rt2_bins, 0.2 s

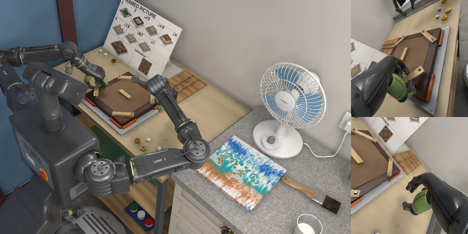R 492 -38 117, 0 0 -100, 94 34 0, 33, tips 15 23 124, 23 71 125, 6 71 125, -10 40 66, -21 39 60. L 383 270 63, 2 -2 -100, -69 72 -3, 6, tips 18 -32 106, 18 -61 108, 6 -45 62, -10 -43 56, -22 -42 51. Base. Camera -358 -825 1191, 55 46 -70, 70 -71 8

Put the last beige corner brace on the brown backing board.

0 128 128 128 128 128 128 165 128 128 128 128 128 128 128 128 128 128 128 128 128 128 128 129 128 126 124 122 127 255 128 128 128 128 128 128 128 128 128 128 128 128 128 128 128 128 128 128
